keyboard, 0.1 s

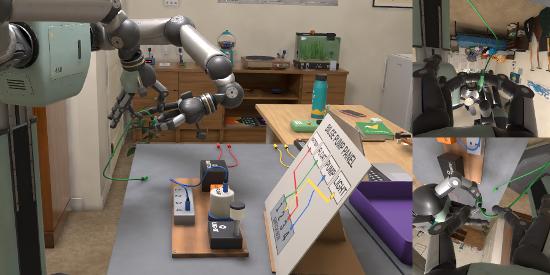R -147 302 1292, 20 90 39, -92 31 -24, 41, tips 0 -30 145, 23 103 129, 0 28 146, -23 101 131. L -136 347 1306, -91 36 -22, 23 0 -97, 5, tips 0 13 128, 23 -78 145, 0 -9 130, -23 -78 145. Base. Camera 551, 1 28 96, 100 -3 0

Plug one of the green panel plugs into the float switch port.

R> x1 L> x5
